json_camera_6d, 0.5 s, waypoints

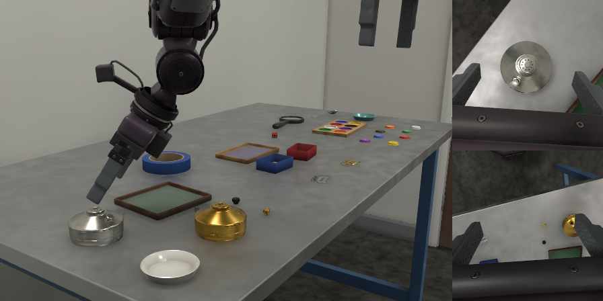R 238 -166 738, -5 97 22, -69 13 -72, 110. L -181 47 768, -55 80 24, 6 -25 97, 110. Camera 1184, 0 -97 -25
{"right": {"position": [0.238, -0.166, 0.738], "rotation": [0.724, 0.189, -0.663, -0.688, 0.126, -0.715], "gripper": 0.110}, "left": {"position": [-0.181, 0.047, 0.768], "rotation": [-0.835, -0.543, -0.088, 0.061, -0.251, 0.966], "gripper": 0.110}}

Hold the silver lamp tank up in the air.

{"right": {"position": [0.209, -0.143, 0.760], "rotation": [0.498, 0.207, -0.842, -0.834, -0.151, -0.531], "gripper": 0.110}, "left": {"position": [-0.204, 0.114, 0.786], "rotation": [-0.835, -0.546, -0.066, 0.091, -0.257, 0.962], "gripper": 0.110}}
